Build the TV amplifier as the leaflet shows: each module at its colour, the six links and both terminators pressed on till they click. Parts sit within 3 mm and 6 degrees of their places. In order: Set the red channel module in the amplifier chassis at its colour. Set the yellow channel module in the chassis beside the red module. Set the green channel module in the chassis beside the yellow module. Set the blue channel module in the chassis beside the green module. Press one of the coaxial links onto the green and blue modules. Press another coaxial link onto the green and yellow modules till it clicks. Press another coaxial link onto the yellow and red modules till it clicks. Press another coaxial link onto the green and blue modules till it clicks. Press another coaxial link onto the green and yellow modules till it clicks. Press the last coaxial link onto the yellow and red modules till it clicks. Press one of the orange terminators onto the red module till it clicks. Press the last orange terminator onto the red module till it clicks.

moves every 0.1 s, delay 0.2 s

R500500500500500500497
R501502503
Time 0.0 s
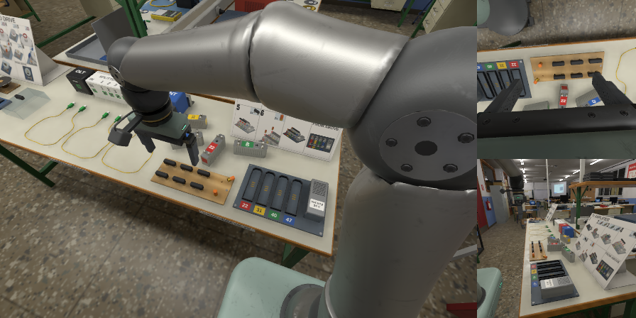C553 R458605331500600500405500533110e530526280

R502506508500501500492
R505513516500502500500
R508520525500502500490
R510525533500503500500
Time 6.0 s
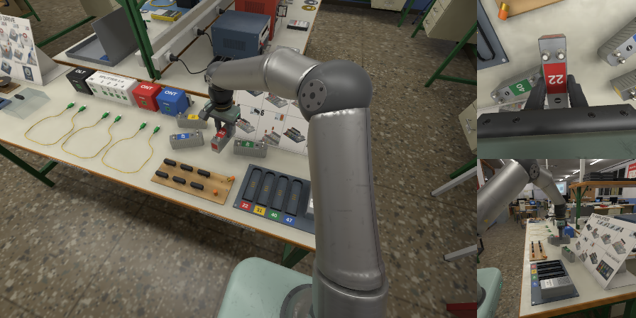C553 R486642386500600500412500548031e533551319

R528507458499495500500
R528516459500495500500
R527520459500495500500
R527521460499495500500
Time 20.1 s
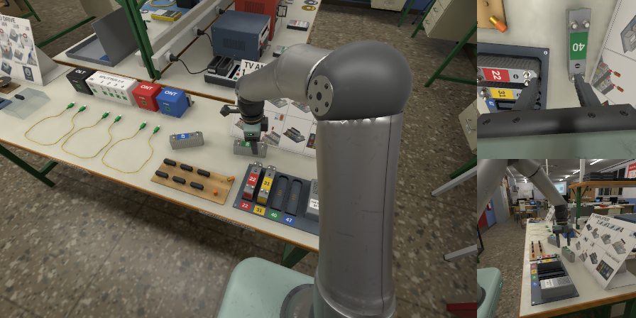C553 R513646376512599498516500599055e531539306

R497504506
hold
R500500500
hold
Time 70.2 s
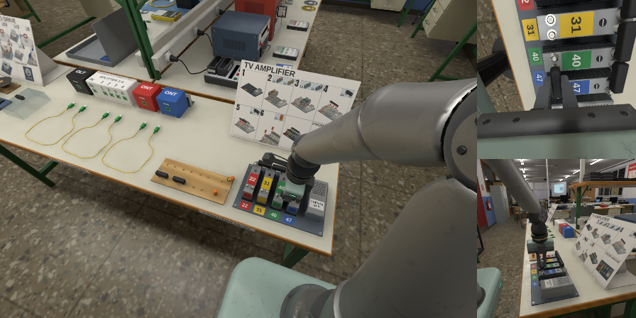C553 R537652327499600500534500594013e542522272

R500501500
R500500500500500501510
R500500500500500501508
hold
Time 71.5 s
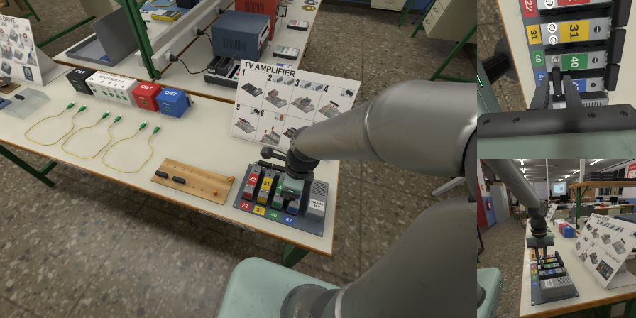C553 R533645328498600500534500594021e541521267

R452503513
R451506512
R451507512
R451507512
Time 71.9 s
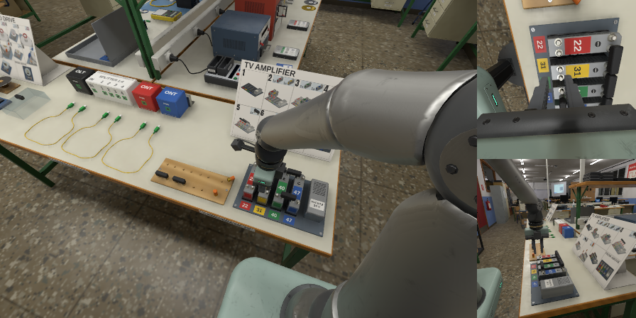C553 R514644333500600500533500594024e538522270

R451507512
R451507512500500501503
R452508512
R452508512500500500500
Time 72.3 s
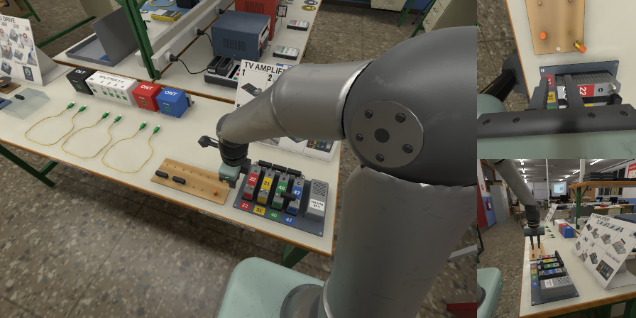C553 R492647338500600500533500594024e530526281

R451507512
R451507512
R452508512
R453509512500500500503
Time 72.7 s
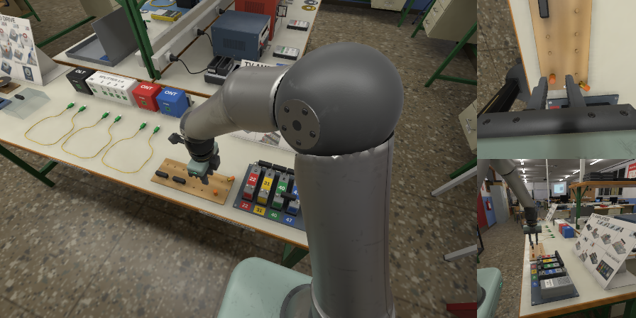C553 R470650343500600500533500594027e519532291

R456509511
R463510509
R476510506e487515511
R487509504
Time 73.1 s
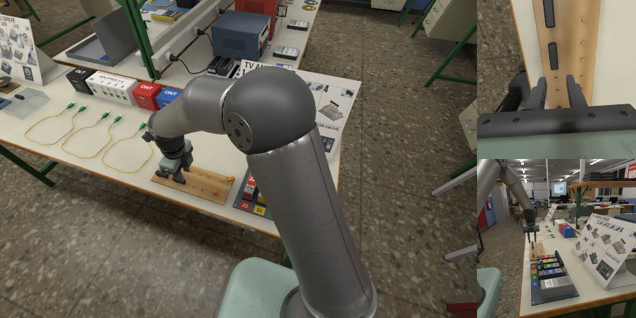C553 R450654348500600500533500594030e506542298

R495504502
R498501500
hold
hold
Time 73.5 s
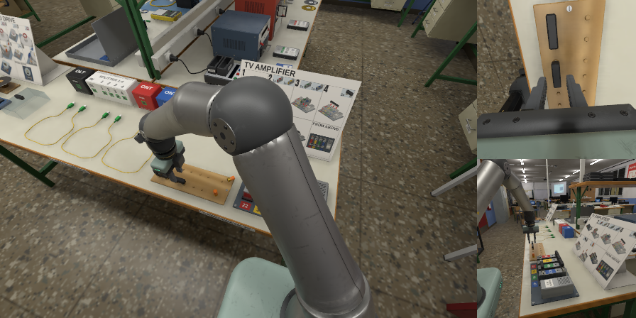C553 R445657349500600500533500594030e502547302

R501504500500500500497
R501509500
R501514500
R501517500
R500515500
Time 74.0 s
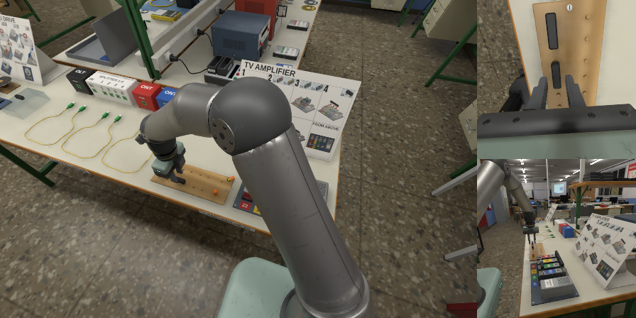C553 R445659349500600500533500594027e501547302

R500510500
R500504500
hold
hold
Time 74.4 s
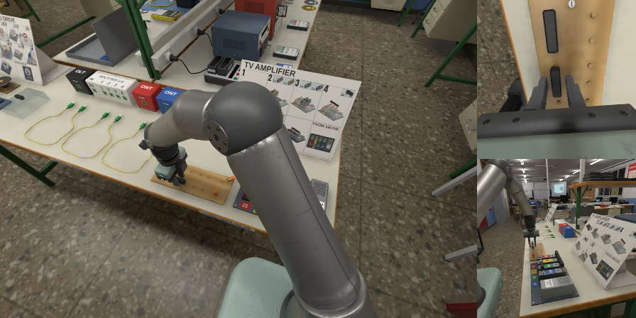C553 R445665349500600500533500594027e500550304

R500500500500500500473
hold
hold
hold
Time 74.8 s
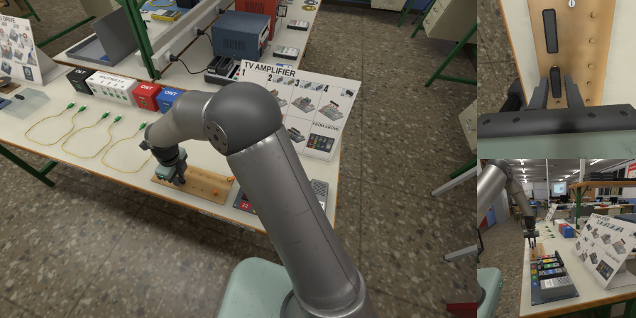C553 R445665349500600500533500594013e500550304

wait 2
R500494500
R502488499
R513484494
R525484488
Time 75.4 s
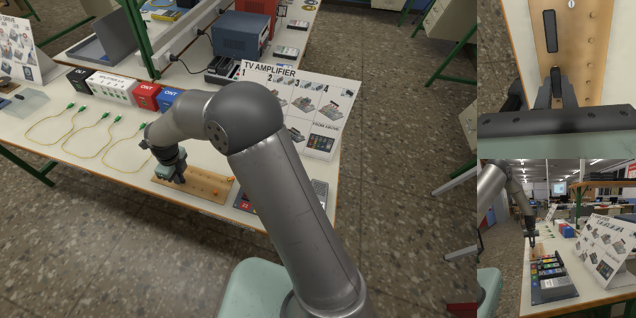C553 R445664349500600500533500594013e500550304

R536485484
R542487481
R545489479
R545490479
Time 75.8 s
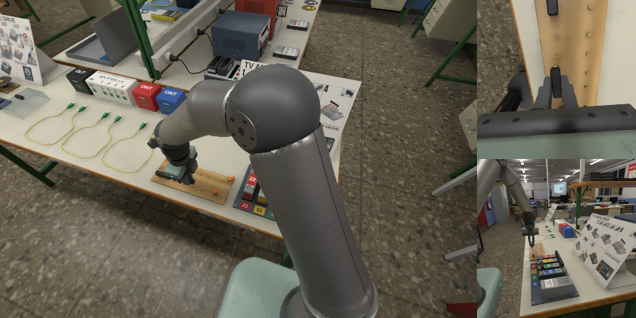C553 R458657344500600500533500594013e507541298

R545491481
R546491483
R546490484
R547489486
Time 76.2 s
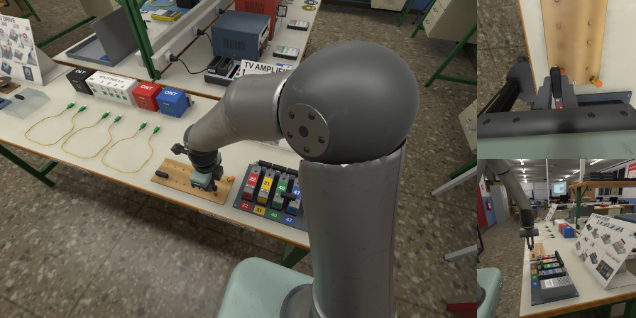C553 R480652334500600500533500594013e522529285

R548488490
R548488494
R548488498
R547488501
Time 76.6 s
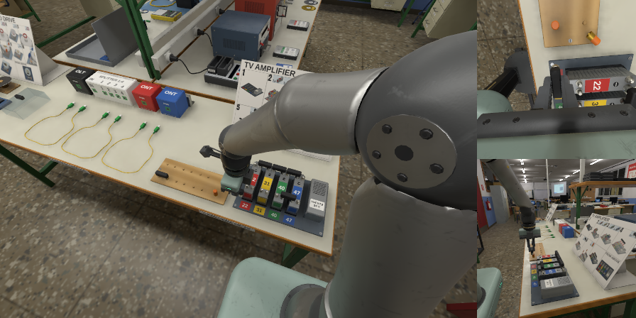C553 R502647330499600500533500594013e533523274

R543490503
R537493504
R526498503
R515503502
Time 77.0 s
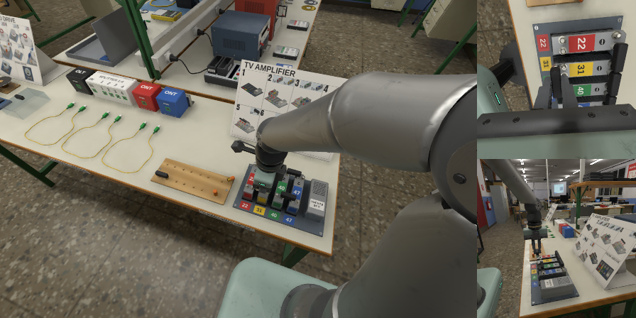C553 R519643330499600500533500594013e537521268

hold
R501501501
R500500500
hold
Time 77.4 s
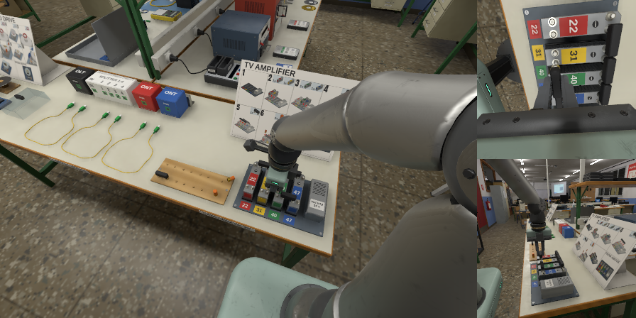C553 R525643331500600500533500594013e539521268

R500501500
R500505500
R500509500
R500512500501501500500
R500513500
R500511500
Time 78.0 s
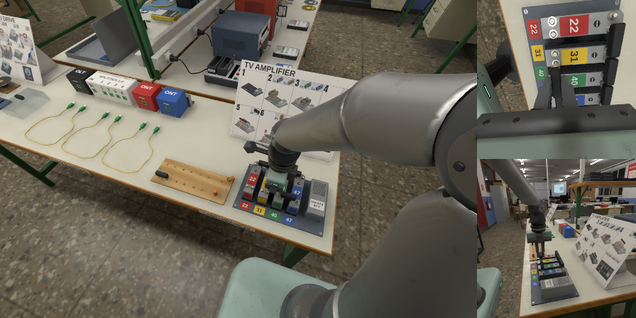C553 R525646331500600500533500594013e539522271

R500509500
R500508500
R500509500
R500508500
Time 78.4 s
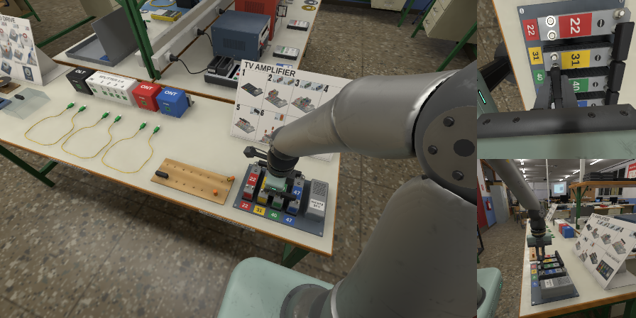C553 R525651331500600501534499594013e538523274

R500511500
hold
hold
R500507500
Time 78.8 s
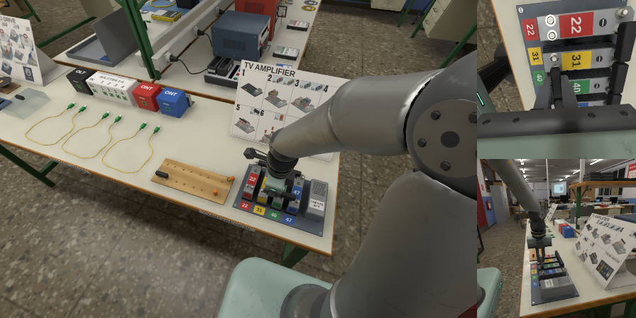C553 R525652332500600500534500594013e538523276

R500504500
R500502500
R500501500500499500510
R500500500500499500508
R500500500500500500500
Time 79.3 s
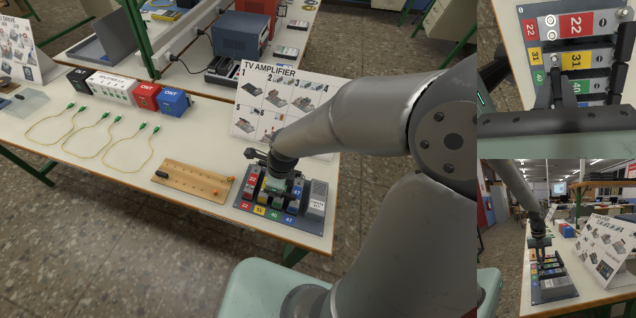C553 R525651331500600500534500594013e538523275

hold
hold
hold
R500494501
R498487501
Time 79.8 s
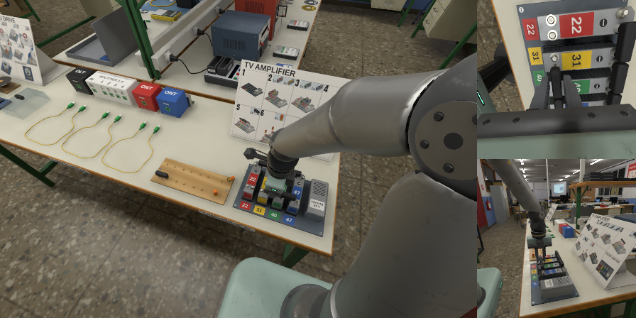C553 R525652331500600500533500594021e538523275

R488481502
R475479506
R462486510
R453497512500500500503
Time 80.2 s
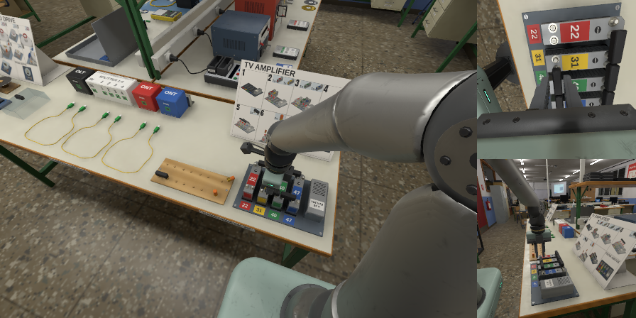C553 R521645332500600501533500594021e538522271

R449504513
R449506513
R449507513
R450507513
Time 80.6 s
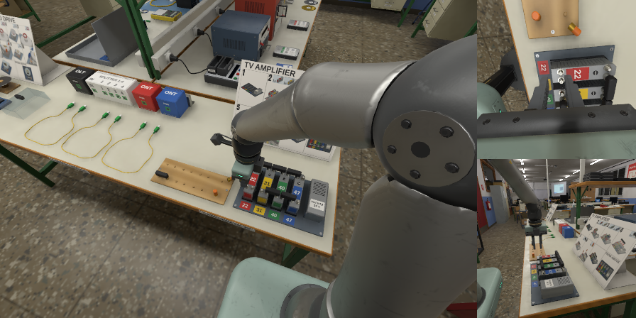C553 R498644338500600500533500594024e531525279

R450507512
R450508512500500500503
R449508513
R449507513
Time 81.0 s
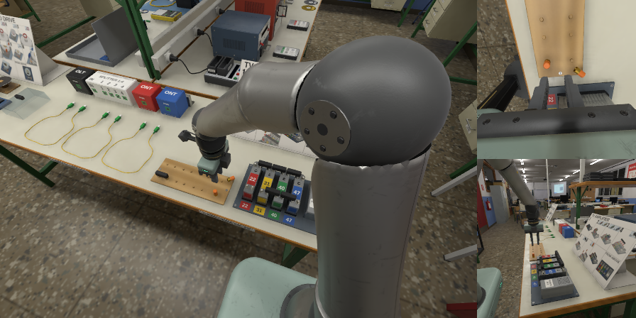C553 R478647343500600500533500594027e523529287

R449507513
R450507513500499501500
R450508513
R450508513500500501503e472527517
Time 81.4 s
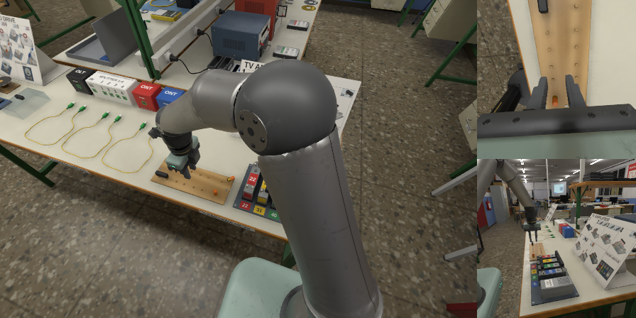C553 R453651349500600500533500594027e506541297

R453509512e473528515
R461510510e476527511
R473510506e483521507
R485509504e490513505
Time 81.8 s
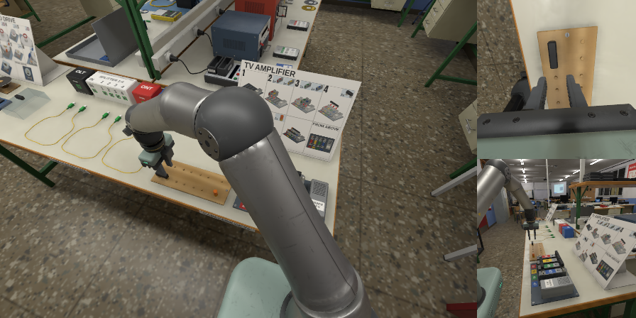C553 R434654354500600499533501594030e497551303

R494505502
hold
hold
R501504500500500500497
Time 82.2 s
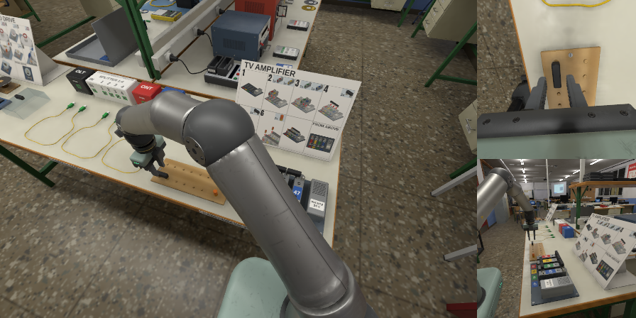C553 R428657355500600500533500594030e491557305

R501509500
R501514500
R501517500
R501515500
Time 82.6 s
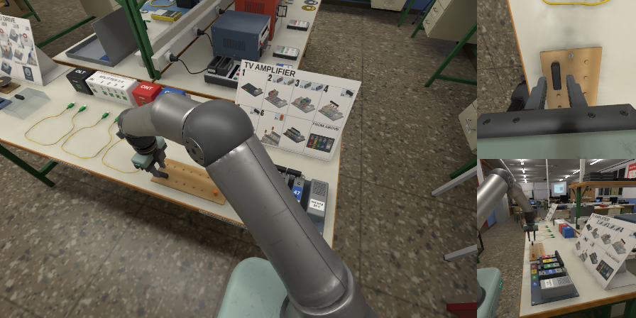C553 R428660355500600500533500594030e491558305

R501510500501500500500
hold
hold
R500500500
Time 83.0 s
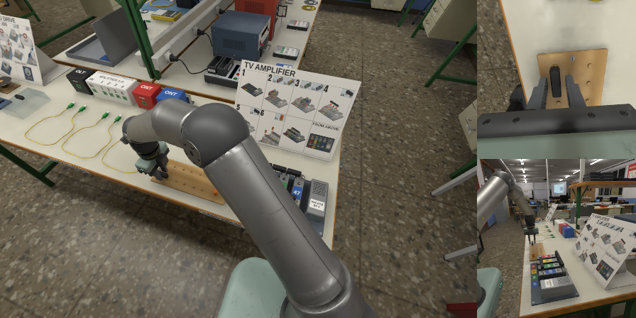C553 R429665355500600500533500594027e490560306

R500500500500500500473
hold
hold
hold
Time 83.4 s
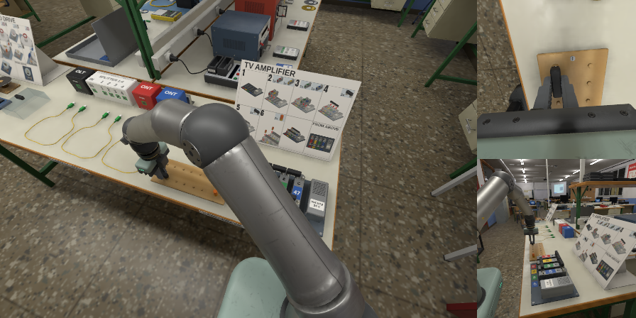C553 R429665355500600500533500594013e490560306

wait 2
R500494500
R502488499
R514483496
R529482493
R540483491
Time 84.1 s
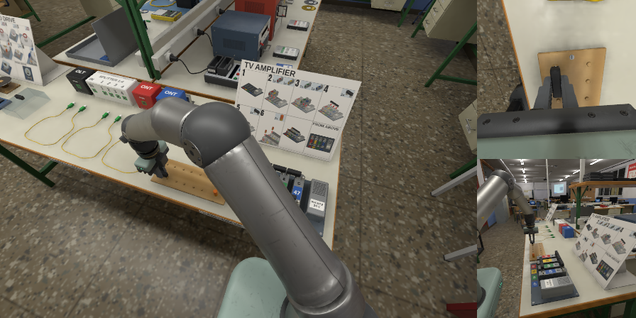C553 R430662355500600500533500594013e492556305

R546486489
R548488489
R549488488e532475487
R549489488e532476486
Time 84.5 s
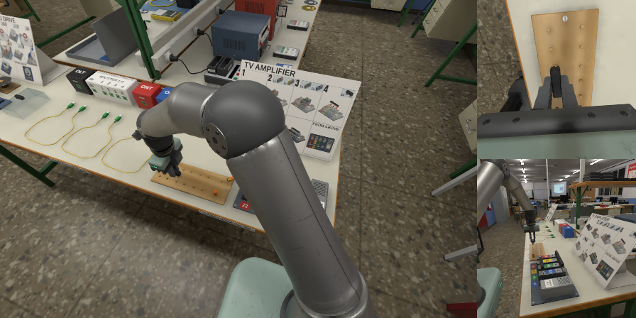C553 R445656351499600501533499594013e501546300

R549489488
R548489488
R549489488
R549489489
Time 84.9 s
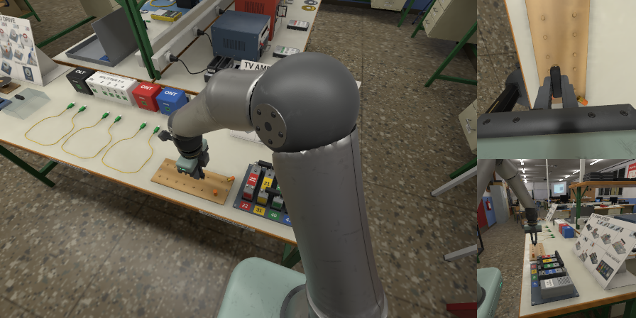C553 R467651346499600501533499594013e515535294

R549489489
R549489488
R548490488
R544493489
